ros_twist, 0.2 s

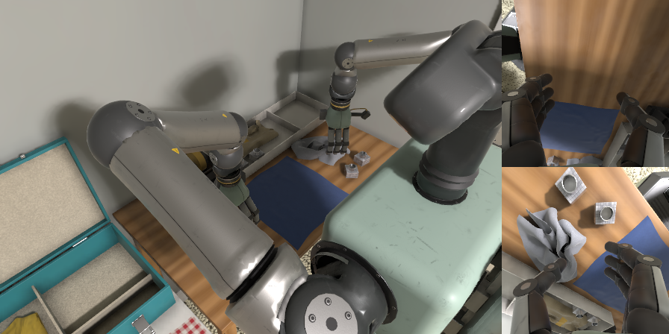R 471 -424 105, -1 0 -100, -72 70 0, 59, tips 0 -39 145, 23 38 146, 0 38 146, -23 38 146. L 472 28 114, -1 0 -100, 100 9 -1, 99, tips 0 59 145, 23 -57 147, 0 -57 147, -23 -58 147. Base. Camera -14 406 886, 53 -49 -69, -70 -72 -3

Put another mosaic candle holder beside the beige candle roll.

right_twist: {linear: {x: -0.122, y: -0.019, z: -0.049}, angular: {x: 0.00, y: -0.01, z: -0.08}}
right_gripper: {position: 0.058}
right_thumb: {thumb_x: 0.000, thumb_y: 0.000, thumb_z: 0.000}
right_index: {index_x: 0.000, index_y: 0.000, index_z: 0.000}
right_middle: {middle_x: 0.000, middle_y: 0.000, middle_z: 0.000}
right_ring: {ring_x: 0.000, ring_y: 0.000, ring_z: 0.000}
left_twist: {linear: {x: 0.000, y: 0.000, z: 0.000}, angular: {x: 0.00, y: 0.00, z: 0.00}}
left_gripper: {position: 0.099}
left_thumb: {thumb_x: 0.000, thumb_y: 0.000, thumb_z: 0.000}
left_index: {index_x: 0.000, index_y: 0.000, index_z: 0.000}
left_middle: {middle_x: 0.000, middle_y: 0.000, middle_z: 0.000}
left_ring: {ring_x: 0.000, ring_y: 0.000, ring_z: 0.000}
cmd_vel: {linear: {x: 0.000, y: 0.000}, angular: {z: 0.00}}
